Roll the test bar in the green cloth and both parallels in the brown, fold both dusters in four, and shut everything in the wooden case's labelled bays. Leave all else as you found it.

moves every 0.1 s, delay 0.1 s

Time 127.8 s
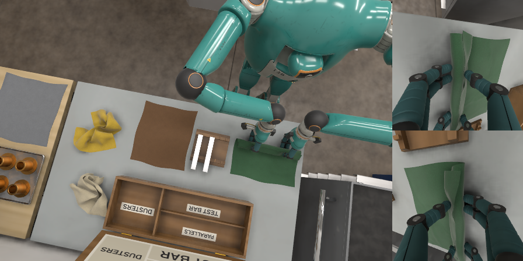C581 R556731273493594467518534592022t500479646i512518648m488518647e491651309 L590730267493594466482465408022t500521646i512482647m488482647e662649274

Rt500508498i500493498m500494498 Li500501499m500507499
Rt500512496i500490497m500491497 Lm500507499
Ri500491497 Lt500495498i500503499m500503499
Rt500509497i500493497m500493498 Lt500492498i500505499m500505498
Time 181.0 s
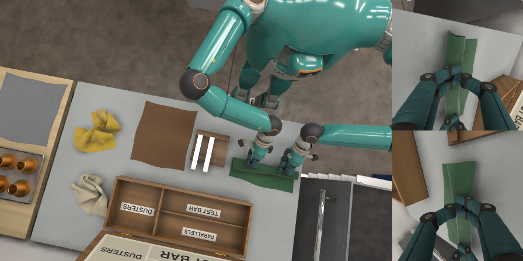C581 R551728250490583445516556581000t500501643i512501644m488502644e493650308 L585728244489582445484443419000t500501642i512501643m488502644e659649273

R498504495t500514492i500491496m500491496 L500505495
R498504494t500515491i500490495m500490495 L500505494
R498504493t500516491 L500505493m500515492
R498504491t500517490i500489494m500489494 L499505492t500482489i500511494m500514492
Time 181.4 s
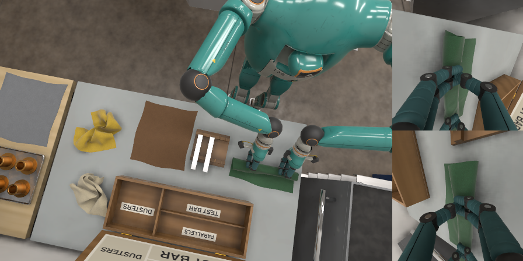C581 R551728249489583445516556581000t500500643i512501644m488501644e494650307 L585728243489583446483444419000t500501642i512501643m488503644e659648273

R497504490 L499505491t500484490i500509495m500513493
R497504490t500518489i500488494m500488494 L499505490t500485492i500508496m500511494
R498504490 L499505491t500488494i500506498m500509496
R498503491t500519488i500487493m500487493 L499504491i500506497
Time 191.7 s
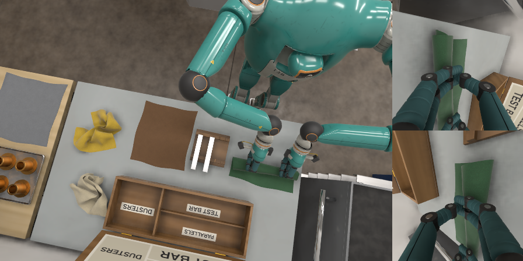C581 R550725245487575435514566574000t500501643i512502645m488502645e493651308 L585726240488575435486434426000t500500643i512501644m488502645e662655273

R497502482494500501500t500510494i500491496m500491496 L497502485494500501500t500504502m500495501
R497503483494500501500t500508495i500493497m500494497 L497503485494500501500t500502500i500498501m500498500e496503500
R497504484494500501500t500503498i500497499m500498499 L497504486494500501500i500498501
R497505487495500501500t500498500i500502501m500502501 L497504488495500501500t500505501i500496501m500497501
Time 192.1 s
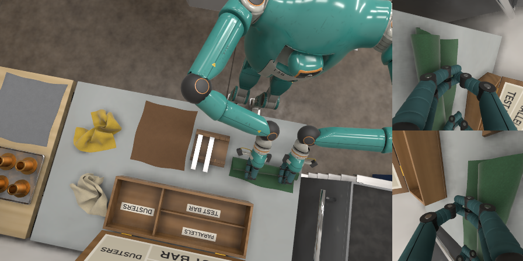C581 R549726237486569429513573567000t500501643i512502645m488502645e494654307 L584726233487569429487428432000t500500643i512499645m488499645e660657273

R498507491497500501500t500495501i500503501m500504501 L498507491497500501500
R499506494498500500500i500503501 L499506493498501501500t500504501
R499505496498500500500m500503501 L499506496498501500500m500497501
R499504497t500502500i500501500m500501501 L500504498499500500500t500496498i500502499m500506498
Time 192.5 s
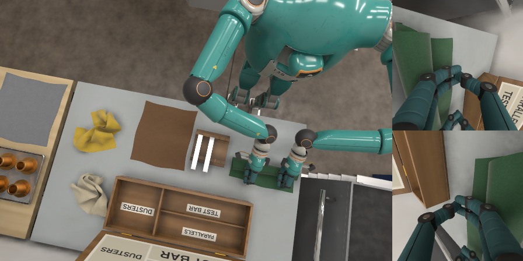C581 R548728233485565426512576564000t500498643i512503645m488503645e496657306 L583728229485565426487424436000t500501642i512499644m488499645e659659273

R500503499t500511494i500493496m500493497 Lt500487493i500509496m500513494
Rt500519488i500486492m500486492 Lt500481488i500514492m500518491
Rt500521487i500485492m500485492
Rm500486492
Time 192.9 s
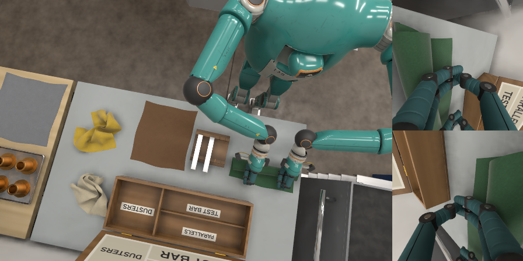C581 R548728233485565425512576564000t500501642i512501644m488501644e496657306 L583728229486565426487424436000t500500642i512502643m488503644e659660273

Ri500486492 Lt500481488m500515491
hold
R500503501t500519488i500485492m500486492 L499503500499500501500i500512493m500516491
R500504501499500500500 L498503500498500501500
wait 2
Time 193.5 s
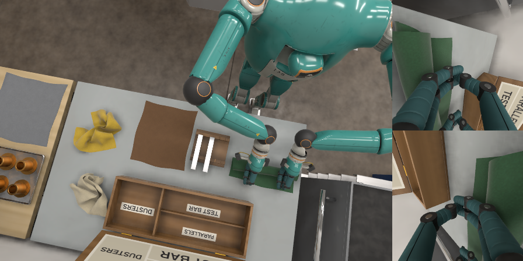C581 R548728233485565425512576563000t500502642i512501644m488501644e496658306 L583728229485565425488424437000t500500642i512503643m488503644e659660273

R500504501 L500504500t500481488
hold
hold
hold
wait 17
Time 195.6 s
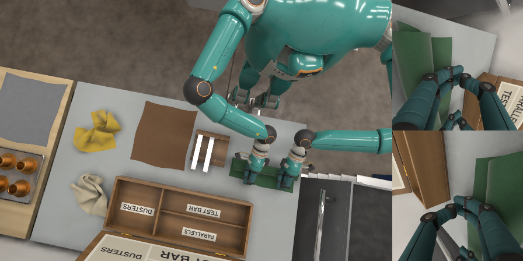C581 R548728233485565425512576563000t500502642i512501644m488501644e496658306 L582728229485564425488423437000t500500642i512503643m488503645e659660273

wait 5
R500504501 L500504501
R500505502499501500500 L500504502
R500504503 L500504503
R501504505 L500504505
R501504506 L501504506
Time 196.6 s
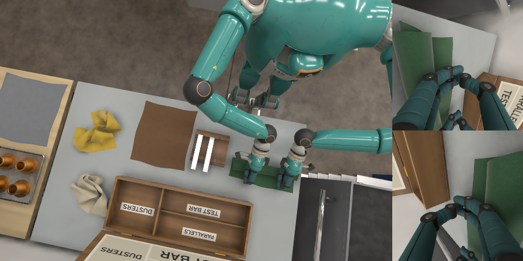C581 R548728233485564425513577563000t500502642i512500644m488501644e496658306 L583728230485564425487423437000t500500642i512503643m488503645e659660273

R501504508 L501504507
R502504509 L502504508
R502504510m500486493 L502504509
R502504510 L502505510
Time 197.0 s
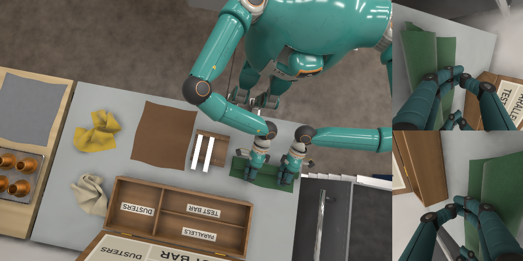C581 R548728237485564425513577563000t500502642i512500644m488500644e495658307 L583728233485564425487423437000t500500642i512503643m488503645e660660273

R502504511 L503505510
R502504511m500486492 L503505510
R502504511 L503505510
R501504510 L502504509
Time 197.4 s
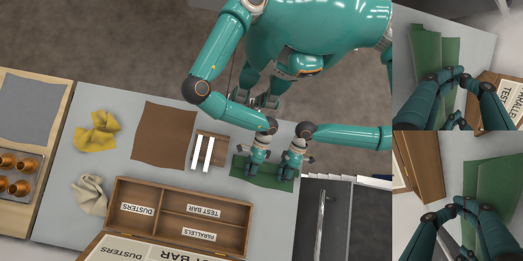C581 R549728241485564425513577563000t500502643i512500644m488500644e494658307 L584727237485564425488423437000t500500643i512504643m488504644e660661274

R501504510 L502504509
R502505511 L503504510
R502504511 L503505510
R502504511 L503505509
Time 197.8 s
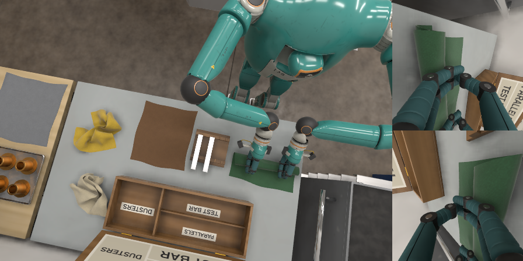C581 R550727245485564424513577562000t500502643i512499644m488500644e494658307 L584727241485564424488423438000t500500643i512504643m488504644e661661274

R501505510 L503505509
R501505509 L502505507504500499500
R501505508 L502506504511500498500
R501505506504500499500 L502506501516500497500
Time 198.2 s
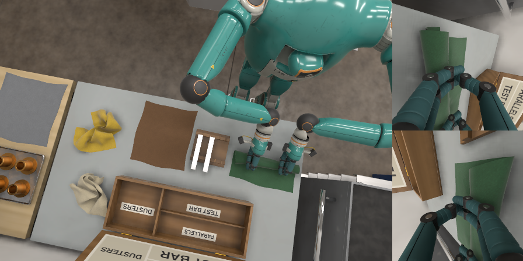C581 R551727248485564424513577562000t500502643i512499644m488500644e493658307 L585727244485567427487426435000t500500643i512504643m488504644e661661274

R500506503511500498500 L502506500518500496500
R500506501515500498500t500520487 L501506499517500497500
R500505500513500498500 L501505499514500498500
R500505500511500498500 L501505499511500498500
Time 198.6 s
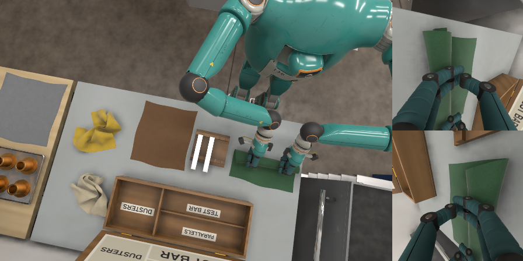C581 R551728249486574435515567573000t500502643i512499644m488499644e493655308 L585728244489583445484444419000t500500643i512504643m488504644e662657274

R500505501511499498500 L501505500510500498500
R500504501511499498500 L502505500509500498500
R500504501511500498500 L502505500507500498500
R500505500510500498500 L501504501505500498500
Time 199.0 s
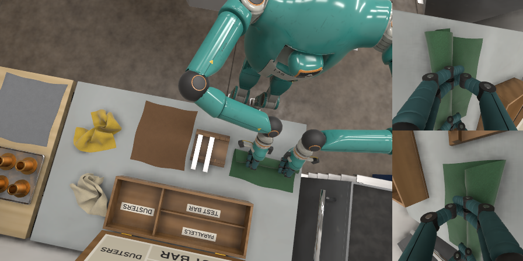C581 R551728250489584447517554582000t500502643i512499644m488499644e493653308 L585729245491590457482456412000t500500643i512504643m488504644e662655274

R500505501510500498500 L501504501505499499500
R500504503510500498500 L502505503505499499500
R501504505509500498500 L502504505
R501504507506500499500 L502504507
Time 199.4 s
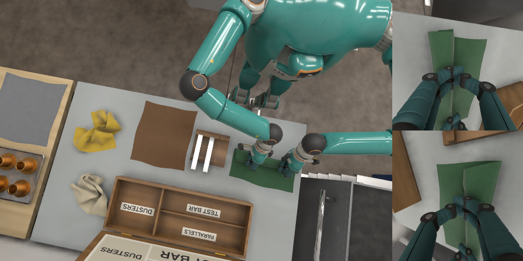C581 R551729251492591459518542589000t500502643i512499644m488500644e493651308 L585729246493593463482462409000t500500643i512504643m488504644e661655274

R502504509 L503504509
R502503510 L503504510
R502504511 L503504510500500500500
R502504511 L503505510t500483490i500509495m500513493
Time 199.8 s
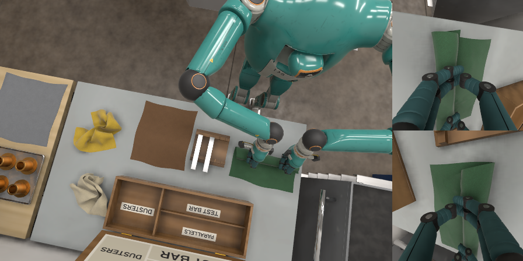C581 R552729254492592462519539590000t500502643i512499644m488500644e493651308 L586729249493592463482462409000t500500643i512503643m488504644e662655274

R502504511 L502504510t500487493i500506497m500510495
R501503510501500500500t500519488i500487493m500487493 L502503509t500490495i500504498m500507496
R501504509t500518489i500488494m500488494 L502504508t500493497i500501499m500504498
R501504508t500514491i500491495m500491495 L502504507t500497499i500499501m500501499
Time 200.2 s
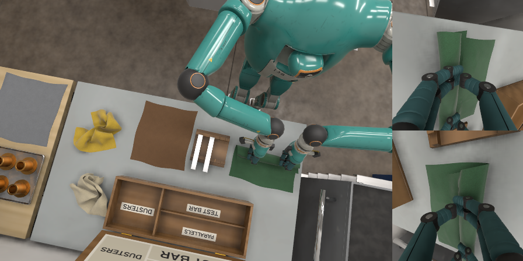C581 R553729258493592462519539590000t500502643i512499644m488499644e492651308 L587729253492592462482462409000t500500643i512503644m488504645e663655274

R500504506t500511494i500493497m500493497 L502505506t500499500i500497501m500499500
R500505504t500508496i500496498m500496498
Rt500505498i500498499m500498499
R500505502m500498499 Lm500501500
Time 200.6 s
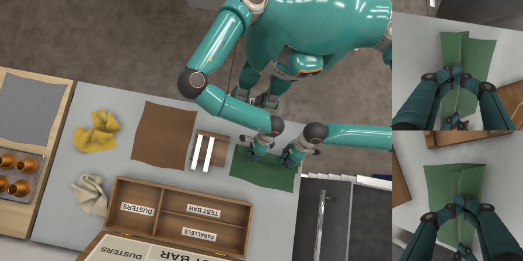C581 R553729259492592462519539590000t500501643i512500644m488500645e492651309 L587728254492592462482461409000t500501643i512502643m488503645e663655274

Rt500507497i500497499
Ri500496498m500497498
Rt500508496m500496498 Lt500497499i500498501
Rt500509495i500495497m500495497 Li500499501m500502499
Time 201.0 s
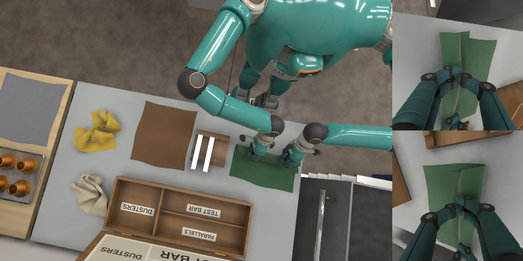C581 R553729260492592462519539590000t500501644i512500644m488500644e492651309 L587729254492592462482462409000t500501644i512502643m488504645e663655274

Rt500510494i500494497m500494497 Lt500496498i500500501
Rt500511494 Lt500495497m500503498
Ri500493497m500493497 Lt500494497i500501500
Rt500512493 Lt500493497i500501499m500504498
Ri500492496m500492496 Lt500495498i500499500m500502499
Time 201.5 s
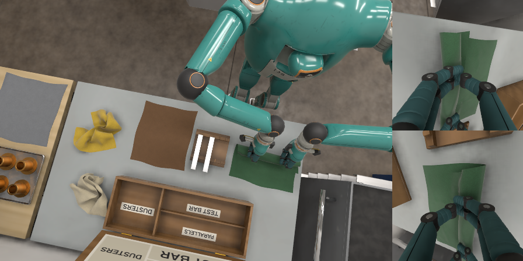C581 R553729260492592462519539590000t500501643i512500644m488500644e492651309 L587729254493592462482462409000t500501643i512503644m488505644e663655274

Rt500513493 Lt500498500i500497502m500499501
Rt500514492i500491495m500491495
R500504502t500515491i500490495 L501504502t500498499i500498501m500501500
R500504503m500490495 L501504503t500496498i500499500
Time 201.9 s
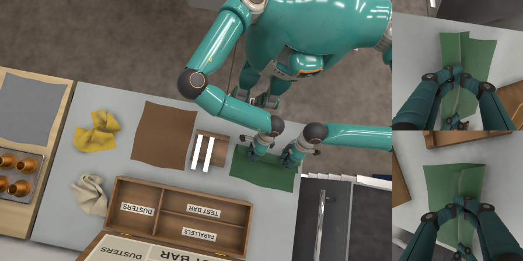C581 R553729260492592462519539590000t500502643i512500644m488500644e492651309 L587729254493592462482462409000t500501644i512502644m488504645e663655274

R500503505 L501504505m500502499
R501503507t500515491 L502503507
R501503508t500516490i500489494m500490494 L502503508t500497499i500499501m500500499
R501503508t500514492i500491495m500491495 L502504508t500498499i500499501
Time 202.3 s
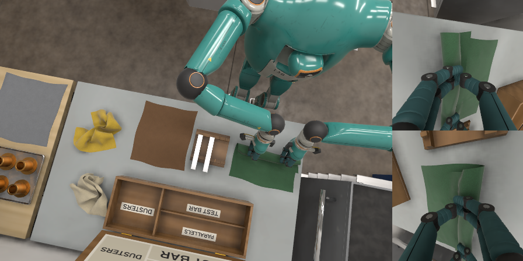C581 R553729261492592462519539590000t500502643i512500644m488500644e491650309 L587728256493592462482461409000t500501644i512502644m488504645e663655274

R501503509t500510495i500494497m500495497 L502504507i500499501
R501504509t500506497i500497499m500498499 L502504508
R501504508t500502499i500499500m500501500 L502504508m500500501
R501504509i500500501m500501500 L502504508
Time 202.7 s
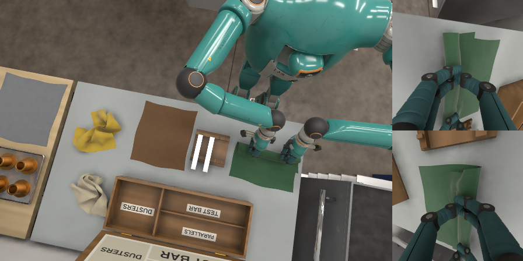C581 R554728264492592462519539590000t500501643i512500645m488501645e491650309 L588728259492592462482461410000t500501643i512502644m488504644e664655274

R501504509t500502499 L502505507
R501504508t500503499i500499500m500499500 L502505507
R501504508t500504498i500499499 L502504506
R501505507t500505498i500498499m500498499 L502505506
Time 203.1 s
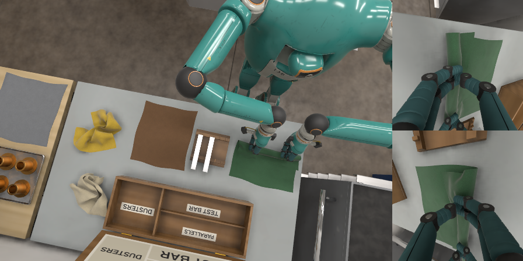C581 R555728267492592462519539590000t500501644i512500645m488501645e491650309 L589728261492592462482461410000t500501643i512501644m488504645e664655274

R500505507t500506498m500497499 L502505506
R500504506t500506497i500497498 L502505505t500497499m500501499
R500504505t500502499i500499500m500501500 L501505503t500496499i500501500
Ri500499500m500500499 L501505501m500502499
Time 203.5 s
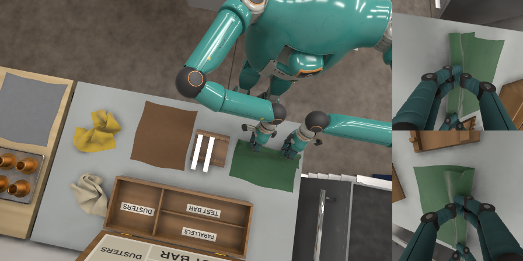C581 R555728270493592462519539590000t500501643i512501645m488501645e491650309 L589728263492592462482461410000t500500643i512501645m488504645e665655274

Rt500503499 Lt500495498i500502499
Ri500498499m500498499 Lt500494497i500503498m500503498
Rt500505498 Li500504498m500504498
Ri500497499m500497499 Lt500493497m500505498
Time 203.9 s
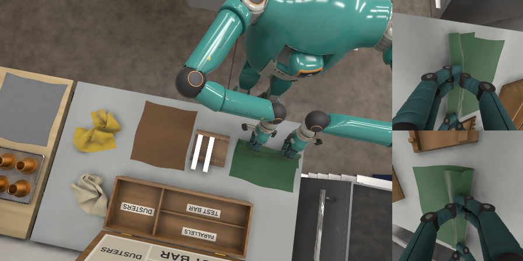C581 R555728270492592462519539590000t500501643i512501645m488501645e491650309 L589727264492592462482461410000t500499643i512501644m488504645e665655274

R499504500t500505498 Lt500493497i500504498m500505498
R499503499503500500500t500497500i500504500m500504500 L501503500503500500500t500502499i500496500m500496500
R499501498504500499500t500479502i500519502m500519502 L501501499505500499500t500518502i500484502m500482502
R498498497506500499500t500468503i500526502m500526502 L501498497506500498500t500529503i500470503m500469503
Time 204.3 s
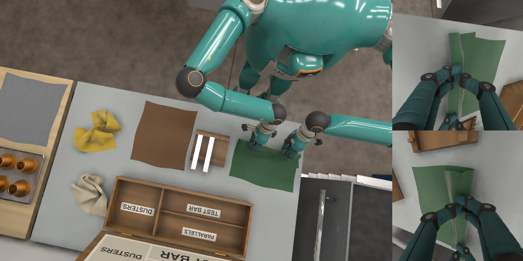C581 R555728270492593463519537591000t500501643i512502645m488502645e491650309 L589727264492593463482462409000t500500643i512500644m488504645e665655274

R498494497508499499500i500533503 L500493496507500498500t500534504i500471503m500464503
R498495496509499499500t500478501i500529501m500525501 L500494497508500498500i500471502
R499495496508500499500i500513500m500513500 L499495497508500499500i500486500m500484500
R500496496508500498500i500503500m500507500 L499496496508500499500m500494500
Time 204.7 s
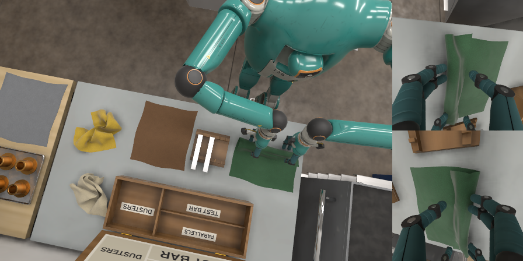C581 R554726268494596474519526595048t500468646i512535647m488531647e490648310 L589725263495596474481474405046t500532646i512469647m488470647e665653274

R500497496508500498500i500498500m500501500 L500497496509500498500i500499500
R499498496509500499500 L499498496509500498500
R499498497509500499500 L499498496508500498500
R500498496508500498500i500499500 L500499496508500498500
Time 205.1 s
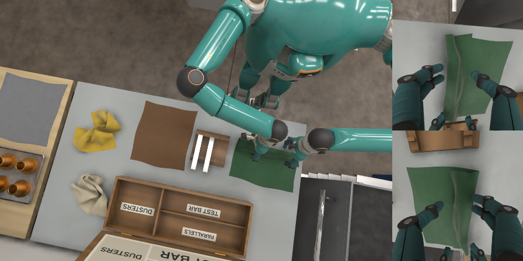C581 R554724267496599487519514597053t500465646i512535647m488534647e491648309 L589724261497599487481486403051t500535646i512466647m488467647e664653274

R500500497508500498500 L500500497508500499500
R499501498508500498500 L499501497508500499500
R500502498508500498500 L499502497508500498500
R500502497508500499500 L499503498508500498500
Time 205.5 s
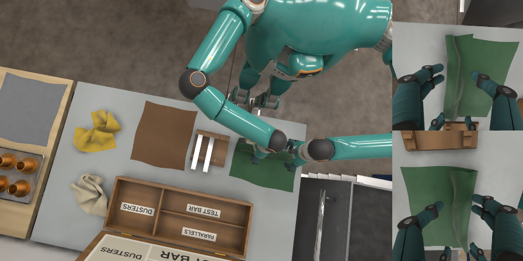C581 R554724266499600497520503598053t500465646i512534647m488534647e493649308 L589723260499600497481497402051t500535646i512466647m488467647e662653274

R500503497508500499500 L500503498508500498500
R500504498507500498500 L500504498507500499500
R499505499507500498500 L500505498506500499500
R499506499505500499500 L500506499505500499500
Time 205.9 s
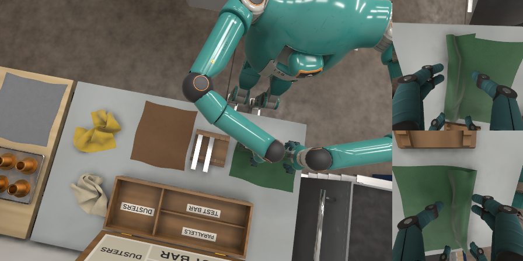C581 R554725265502600510519490598053t500465646i512534647m488534647e495651306 L589725259502600510481510402051t500535646i512466647m488467647e659655273

R500507499503500500500 L500506499504500499500
R500506499 L500506499
R500504500501500500500 L500505500
R500502500
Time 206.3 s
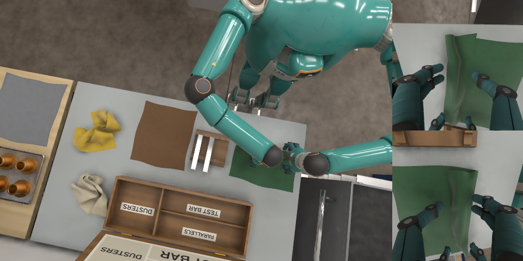C581 R554727265503599514519486597053t500465646i512534647m488534647e497654305 L589727259503599514481515403051t500535646i512466647m488467647e657657273

hold
hold
R501502503 L500501502
R502505506499500500500e498498501 L501502504
R502507507 L501506505
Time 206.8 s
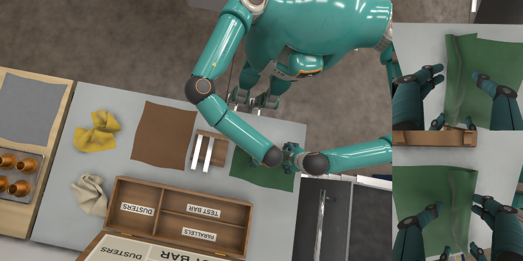C581 R554728265503599514519485597053t500465646i512534647m488534647e497654305 L589727259503599514481515403051t500535646i512466647m488467647e657658273

R501507506 L501508505
R501508507 L501508505
R501507507 L501506504
R501504507 L501504504
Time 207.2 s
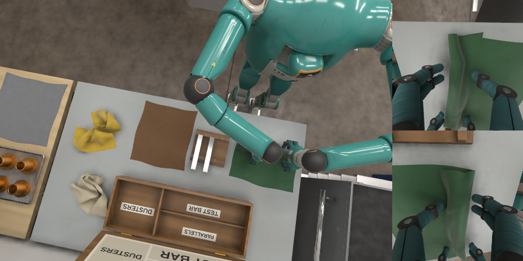C581 R555731268503599513519486597053t500465646i512534647m488534647e496655306 L589730262503599514481514403051t500535646i512466647m488467647e658659273

R501502507 L501502505
R501501507 L501501505
R501500507 L501501505
R501500506 L501500505
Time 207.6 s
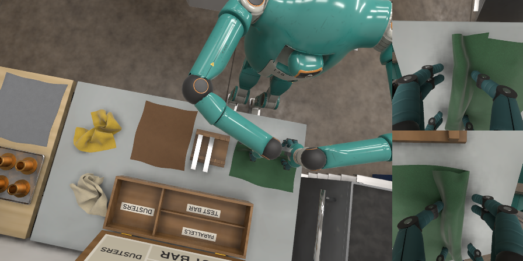C581 R555732272503599513519486597053t500465646i512534647m488534647e495655306 L589731264503599514481514403051t500535646i512466647m488467647e659660273

R502500506t500501500 L501500504
R502500505 L500500504
R501500505 L500500504
R500500504 L500500503
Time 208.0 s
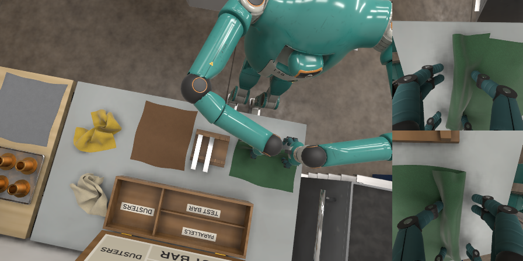C581 R556732274503599513519486597053t500464646i512534647m488534647e494655307 L590731265503599514481514403051t500535646i512466647m488467647e659660273

R500500503 L500500502
hold
hold
hold
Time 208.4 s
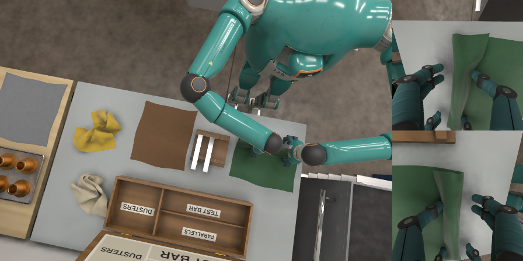C581 R556732275503599513519486597053t500465646i512534647m488534647e494655307 L590731266503599514481514403051t500535646i512466647m488467647e660659273

hold
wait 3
R500497497t500509500i500492500m500492500 L500496498t500491500i500508500m500508500
R500493494t500503500i500498500m500498500 L499492495499500500500t500497499i500502500m500502500
R499487490499500500500t500512497i500491498m500491498 L498487491498500501500t500488497i500509498m500509498
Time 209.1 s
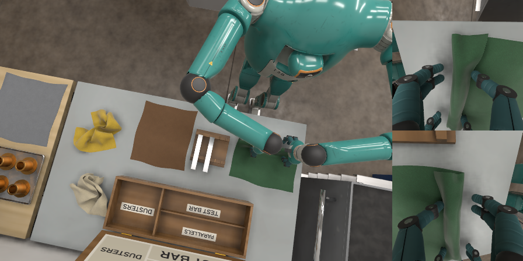C581 R556731275503599514519486597049t500467646i512533647m488533647e494655307 L590730266503599514481515403048t500533646i512467647m488468647e660659273

R498485488498500500500t500506500i500495500m500495500 L498486488498500501500t500495500i500505500m500505500
R497487485497500500500 L498487486497500500500
R497492484497500501500t500501501i500497501m500497501 L497492485497500500500t500499501i500503501m500503501
R496496482497500501500t500505499i500497500m500497500e505495497 L497496482496500501500t500496499i500503499m500503499
